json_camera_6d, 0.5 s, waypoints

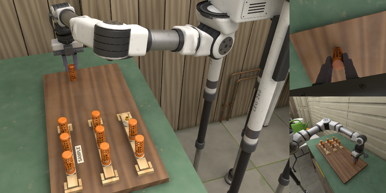R -291 -116 1158, -1 79 62, 95 -18 24, 24. Base. Camera 702, 0 -79 -62
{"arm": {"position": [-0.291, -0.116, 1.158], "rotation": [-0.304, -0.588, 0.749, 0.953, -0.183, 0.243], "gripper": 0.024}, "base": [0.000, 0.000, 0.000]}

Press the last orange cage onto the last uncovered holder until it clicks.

{"arm": {"position": [-0.245, -0.096, 1.103], "rotation": [-0.303, -0.588, 0.750, 0.953, -0.183, 0.242], "gripper": 0.014}, "base": [0.000, 0.000, 0.000]}
